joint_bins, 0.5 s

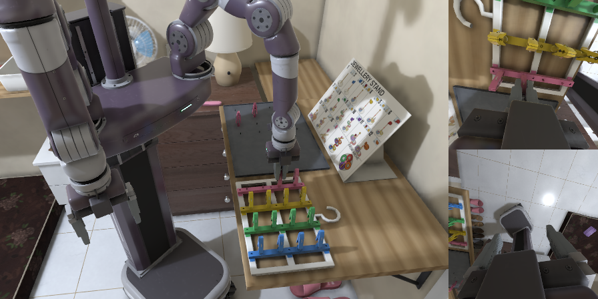R joints 21 24 1 148 1 7 -2, 281 -270 271, 1 0 -100, -34 -94 0, 94. L joints 12 31 64 78 2 6 -56, 360 252 80, 1 0 -100, -68 -73 0, 11. Torso joints 885. Base. Camera 743 -407 802, -53 56 -63, 74 67 -3

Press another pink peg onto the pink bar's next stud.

128 128 128 128 128 128 128 255 128 127 128 129 128 128 128 82 128 128 128 128
